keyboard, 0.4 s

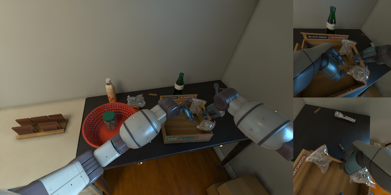R 372 679 548, -50 82 28, 86 51 6, 0, tips 21 54 151, 30 65 153, 7 58 149. L 272 655 499, 67 71 -21, 0 -28 -96, 21, tips 22 -38 153, 30 -78 154, 6 -81 154. Base. Head 12 44. Camera 1528, 0 69 72, 100 0 0

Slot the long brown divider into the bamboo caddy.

L> a30 r19 w17 i6 z3
